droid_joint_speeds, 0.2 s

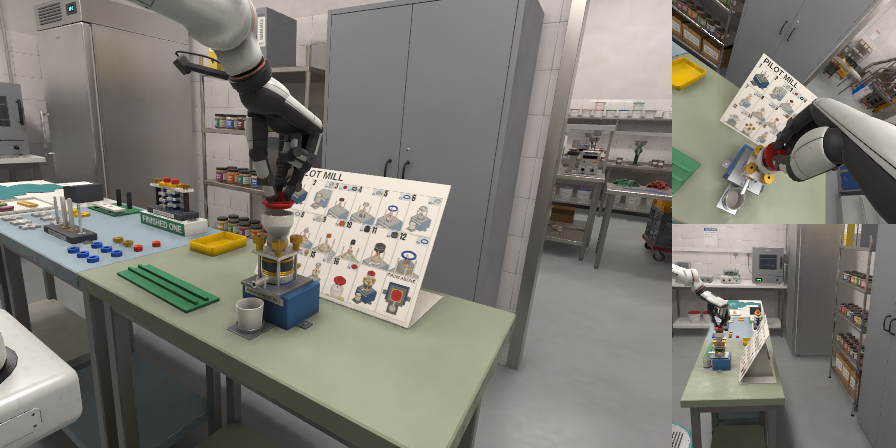R joints 27 -14 118 11 51 -54, 519 -144 253, 1 0 -100, 100 1 1, 7, tips 22 52 177, 34 79 178, 9 82 178, -14 61 80, -31 59 73. Torso joints 514. Base. Camera 3 -631 371, 80 55 -25, 57 -82 5

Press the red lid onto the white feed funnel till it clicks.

[0.00, 0.00, 0.00, 0.00, 0.00, 0.00, 1.00, 0.000, 0.000, 0.000, 0.000, 0.000, 0.000, 0.000, 0.000, 0.000, 0.000, 0.000, 0.000, 0.000, 0.000, 0.000, 0.000, 0.000, 0.000, 0.00]
